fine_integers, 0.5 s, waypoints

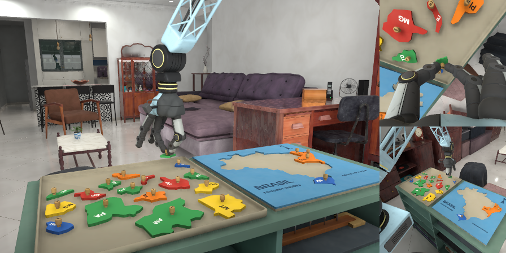R 838 -17 82, 5 1 -100, 99 14 6, 6, tips 0 -16 175, 30 99 175, 0 13 177, -30 103 173. Base. Camera 102 550 326, 73 -66 -19, -67 -74 -1
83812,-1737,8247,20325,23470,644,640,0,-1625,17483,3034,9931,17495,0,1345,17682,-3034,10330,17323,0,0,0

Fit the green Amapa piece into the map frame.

79862,-15193,8210,13367,28184,732,0,0,-743,17158,3034,9909,17507,0,-116,17069,-3034,10882,16955,11,0,1
